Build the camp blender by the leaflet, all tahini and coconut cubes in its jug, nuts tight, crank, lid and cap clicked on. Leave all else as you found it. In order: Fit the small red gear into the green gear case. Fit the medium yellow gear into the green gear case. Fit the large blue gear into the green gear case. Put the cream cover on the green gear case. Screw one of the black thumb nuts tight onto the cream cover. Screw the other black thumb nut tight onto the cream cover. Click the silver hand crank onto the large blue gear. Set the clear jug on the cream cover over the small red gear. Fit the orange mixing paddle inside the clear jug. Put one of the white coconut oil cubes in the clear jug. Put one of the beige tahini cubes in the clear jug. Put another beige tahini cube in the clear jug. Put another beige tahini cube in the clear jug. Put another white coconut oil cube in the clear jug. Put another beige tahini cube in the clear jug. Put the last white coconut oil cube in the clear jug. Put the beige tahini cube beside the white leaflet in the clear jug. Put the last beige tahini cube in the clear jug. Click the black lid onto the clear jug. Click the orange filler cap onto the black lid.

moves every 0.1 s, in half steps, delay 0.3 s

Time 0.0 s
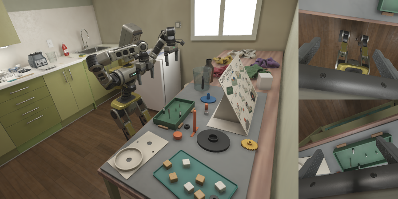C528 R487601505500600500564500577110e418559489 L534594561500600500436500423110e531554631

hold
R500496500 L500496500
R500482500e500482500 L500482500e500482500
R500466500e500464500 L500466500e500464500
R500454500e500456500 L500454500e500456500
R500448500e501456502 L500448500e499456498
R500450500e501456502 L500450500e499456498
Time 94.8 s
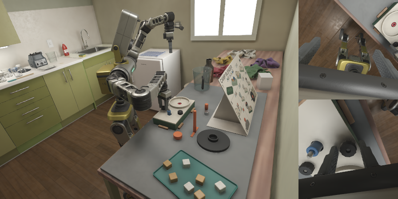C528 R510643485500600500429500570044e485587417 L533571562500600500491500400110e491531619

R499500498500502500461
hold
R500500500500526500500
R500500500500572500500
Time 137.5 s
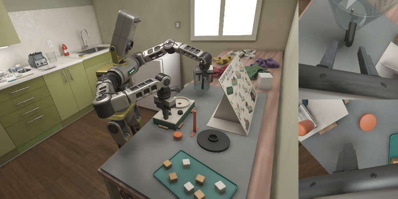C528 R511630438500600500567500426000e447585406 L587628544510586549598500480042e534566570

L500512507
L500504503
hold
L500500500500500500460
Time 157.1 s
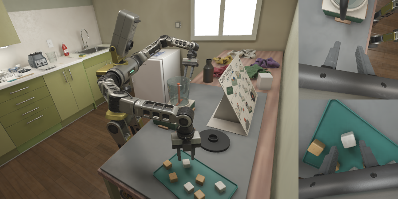C528 R527647383500600500600500499042e461584411 L559617543472586458417501556033e525563619

R500520500500498500497
R500510500
R500504500500500500497
hold
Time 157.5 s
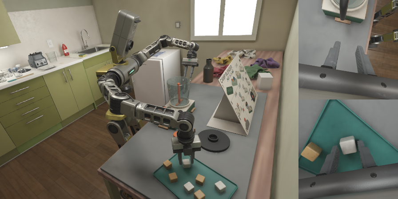C528 R527653383500600500600500503039e462586411 L559617543472586458417501556033e525563619

R500500500500500500497
hold
R500498500500500500497
hold
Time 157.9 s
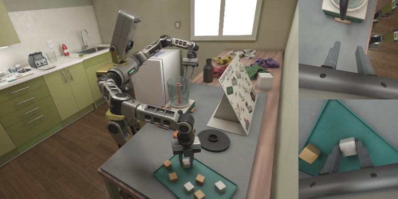C528 R527654383500600500600500503033e462587411 L559617543472586458417501556033e525563619

hold
R500484500
R501466502e496478501
R501440504
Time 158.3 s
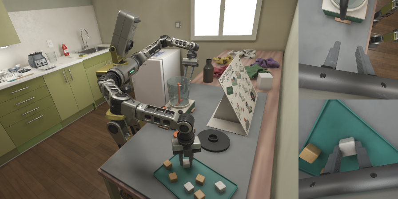C528 R527654383500600500600500503030e462587411 L559617543472586458417501556033e525563619

R501420512
R503412533
R505414556
R508420580500498500500
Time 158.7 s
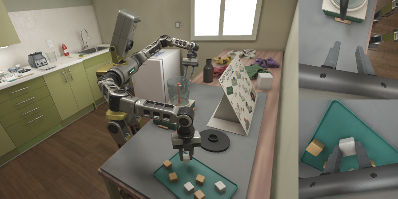C528 R527644383500600500600500503030e461583411 L559617543472586458417501556033e525563619

R508426597
R508430607
R511432610500498500500e508460514
R511436610e515460519
